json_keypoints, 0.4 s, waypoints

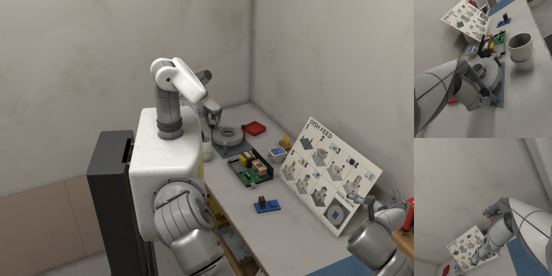R 579 -105 435, -7 97 -24, 99 4 -12, 104, tips 9 -10 133, 25 112 135, 7 113 135, -11 113 131. L 182 828 91, 0 0 -100, -82 58 0, 11, tips 15 -31 134, 16 -69 136, 7 -49 68, -11 -47 60. Base. Camera 145 -897 1165, 0 83 -55, 100 -3 -4
{"right": {"points": [587.2, -220.9, 463.7, 517.9, -107.0, 442.6, 640.6, -102.1, 428.1], "thumb": [8.8, -10.0, 133.1], "index": [24.9, 112.2, 134.9], "middle": [6.5, 112.7, 135.3], "ring": [-11.4, 113.1, 131.3]}, "left": {"points": [181.6, 828.1, 211.3, 169.2, 837.3, 91.3, 194.6, 819.2, 91.3], "thumb": [15.4, -31.3, 134.0], "index": [16.5, -68.8, 135.7], "middle": [7.2, -48.6, 67.9], "ring": [-11.1, -46.7, 60.5]}, "base": [0.0, 0.0, 0.000]}

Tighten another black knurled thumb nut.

{"right": {"points": [586.2, -221.4, 464.1, 516.8, -107.5, 443.0, 639.6, -102.5, 428.7]}, "left": {"points": [182.4, 828.8, 211.5, 166.9, 837.1, 91.6, 196.0, 820.3, 91.4], "thumb": [15.3, -29.6, 134.0], "index": [16.2, -70.4, 135.8], "ring": [-11.1, -46.8, 60.5]}, "base": [-0.1, 0.1, 0.000]}
